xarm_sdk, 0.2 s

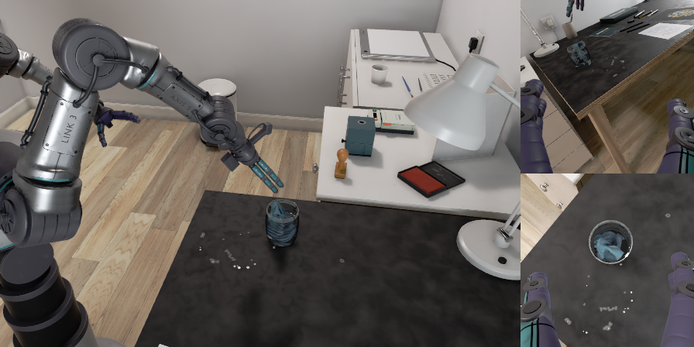R 392 -282 946, 51 -13 -85, -26 -97 0, 83, tips 0 -50 96, 8 49 97, -8 50 97. L 331 130 913, -4 -98 -17, -93 9 -35, 83, tips 0 50 96, 8 -49 97, -8 -49 97. Camera -118 -731 1425, 61 54 -58, 67 -75 0
right.set_servo_cartesian([392.2, -282.5, 945.6, -179.7, -32.0, -15.2])
right.set_gripper_position(850)
right.move_thumb(0.0, -50.4, 96.4)
right.move_index(7.6, 49.5, 97.1)
right.move_middle(-7.6, 49.6, 96.8)
left.set_servo_cartesian([331.1, 130.3, 912.6, -116.3, -67.2, -157.6])
left.set_gripper_position(850)
left.move_thumb(0.0, 50.0, 96.0)
left.move_index(7.6, -49.4, 96.7)
left.move_middle(-7.6, -49.4, 96.7)

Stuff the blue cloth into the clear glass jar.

finish()
